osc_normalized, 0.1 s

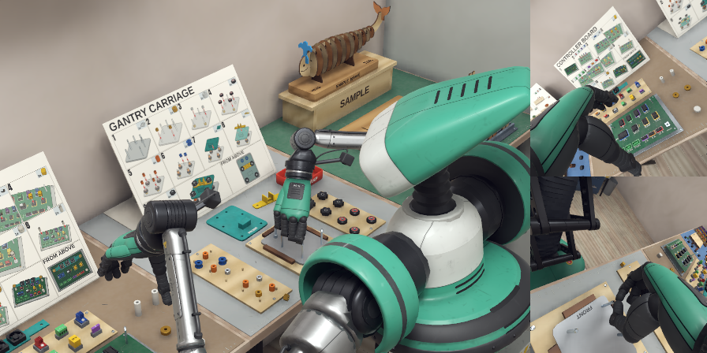R 435 -110 902, 0 0 -100, -51 86 0, 0, tips 18 39 107, 19 53 108, 7 43 74, -10 41 66, -21 39 59. L 363 380 1115, 0 0 -100, -100 0 0, 96, tips 15 12 123, 21 -106 124, 4 -106 125, -13 -107 122, -28 -104 102. Base. Camera -591 1088 2065, 58 -61 -53, -73 -68 -1

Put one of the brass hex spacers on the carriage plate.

[0.000, 0.000, 0.000, 0.000, 0.000, 0.000, 1.00, -0.006, 0.013, -0.002, -0.006, 0.003, 0.002, 0.000, 0.000, 0.000, 0.000, 0.000, 0.000, 0.000, 0.000, 0.000, 0.000, 0.000, 0.000, 0.000, 0.000, 0.000, -1.00, 0.000, 0.000, 0.000, 0.000, 0.000, 0.000, 0.000, 0.000, 0.000, 0.000, 0.000, 0.000, 0.000, 0.000, 0.000, 0.000, 0.000, 0.000]
